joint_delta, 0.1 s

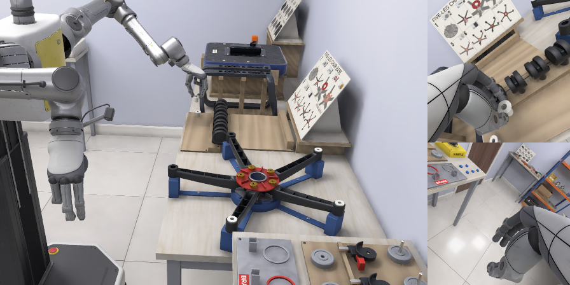R joints 102 122 -104 124 -114 91 -79, 364 -578 1093, 0 0 -100, 17 -99 0, 38, tips 14 24 134, 26 77 136, 7 78 135, -11 44 71. L joints 46 97 -79 119 38 -30 69, 552 487 942, 0 0 -100, -100 1 0, 14, tips 16 -35 133, 26 -70 136, 7 -61 133, -11 -45 62. Torso joints 760. Base. Camera 640 -1289 1620, 0 89 -46, 100 2 4

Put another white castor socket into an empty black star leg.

R501500501499501501499499t500500500r500500500 L553467480545497423539486t501479492i497518494m500504498r500499499 B500500500
